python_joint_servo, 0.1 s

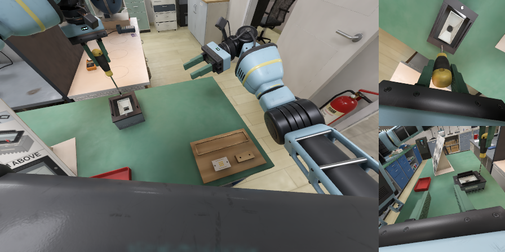R joints 92 0 -29 43 -74 102 -75, 566 27 247, -45 85 -26, 88 47 0, 50. L joints 125 36 -93 51 -84 101 -120, 626 373 238, -1 -1 -100, -70 71 1, 33. Torso joints 446. Base. Head 4 55. Camera 163 5 489, 58 4 -82, 6 -100 0
right.servo_j([1.599, 0.005, -0.499, 0.749, -1.286, 1.780, -1.304])
right.gripper.move(0.050)
left.servo_j([2.186, 0.629, -1.621, 0.888, -1.470, 1.768, -2.100])
left.gripper.move(0.033)
torso.move(0.446)
base.move(0.000, 0.000, 0.000)
head.move(0.065, 0.956)

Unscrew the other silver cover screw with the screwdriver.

right.servo_j([1.598, 0.005, -0.499, 0.749, -1.285, 1.780, -1.304])
left.servo_j([2.179, 0.620, -1.605, 0.882, -1.487, 1.777, -2.564])
left.gripper.move(0.000)
head.move(0.063, 0.954)
